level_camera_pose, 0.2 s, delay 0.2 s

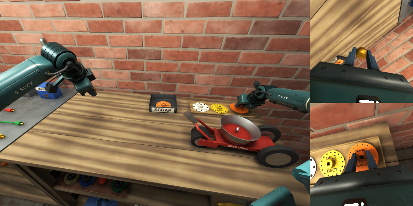R 516 439 612, 8 79 61, 99 -1 -12, 29. L -271 257 472, -6 81 59, -52 -53 67, 30. Base. Camera 479, 0 57 82, 100 0 0
R629610403508579561599499488029 L432564368494581559448447567030 B500500500

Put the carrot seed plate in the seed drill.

R628589401507579560599500488001 L432564368494581559448447567000
